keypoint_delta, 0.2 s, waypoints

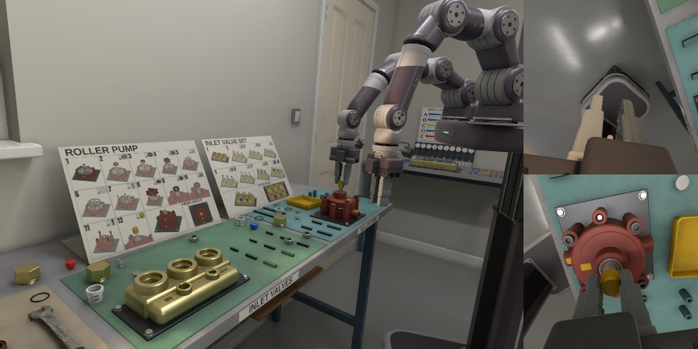R 306 242 1129, -1 100 0, -79 -1 62, 22. L 334 227 832, 0 100 1, -26 -1 96, 19. Base. Camera 378, 1 20 98, 100 -5 0

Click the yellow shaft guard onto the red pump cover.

R500506500482500512517500486 L500500500 B500500500
